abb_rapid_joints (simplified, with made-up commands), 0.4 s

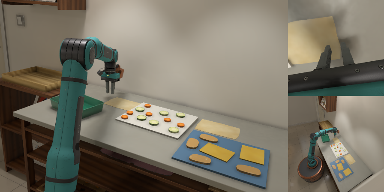R joints -16 17 88 -2 75 20, 793 210 62, 0 -3 -100, 6 100 -3, 25. Camera -574 -574 600, 87 35 -33, 40 -92 7
MoveAbsJ [-16.4,17.3,88.4,-1.6,74.5,20.3], v10, fine, tool0;
g_MoveTo 25.0;

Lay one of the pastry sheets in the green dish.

MoveAbsJ [-16.1,18.6,91.3,-1.2,70.2,21.8], v150, fine, tool0;
